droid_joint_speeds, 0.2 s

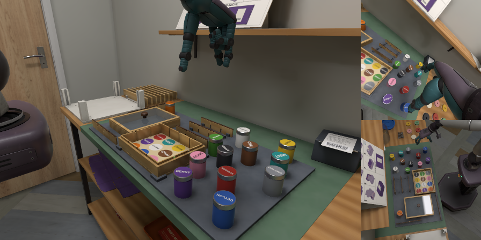R joints 25 4 -18 111 39 43 -66, 431 -210 334, 0 0 -100, 100 0 0, 96, tips 15 -12 123, 23 106 124, 6 106 125, -10 40 66, -22 39 60. Torso joints 703. Base. Camera 85 -536 394, 60 71 -37, 76 -65 -1

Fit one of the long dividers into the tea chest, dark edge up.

[0.01, 0.01, -0.01, -0.01, 0.01, 0.01, -0.02, 0.00, 0.000, 0.000, 0.000, 0.000, 0.000, 0.000, 0.000, 0.000, 0.000, 0.000, 0.000, 0.000, 0.000, 0.000, 0.000, 0.000, 0.025, 0.077, -0.11]
